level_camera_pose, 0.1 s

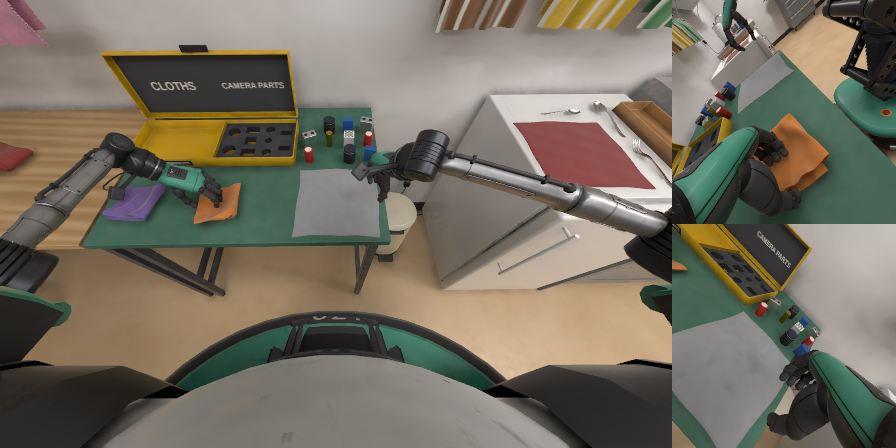R 104 450 365, 1 100 -1, -25 1 97, 47, tips 15 16 125, 21 78 125, 4 78 125, -12 79 121, -27 81 109. L -391 548 386, -2 100 0, -100 -2 -9, 48, tips 15 -15 125, 21 -78 125, 4 -78 125, -12 -78 122, -28 -80 110. Base. Head 0 57. Camera 567, 0 87 50, 100 0 0
R526613341501600499475501597047t500500500i500500500m500500500r500500500l500500500 L402637346498600500400498491048t500500500i500500500m500500500r500500500l500500500 B500500500 E500500

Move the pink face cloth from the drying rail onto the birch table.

Rm500500501 L402637346493600500401493491048 E501500
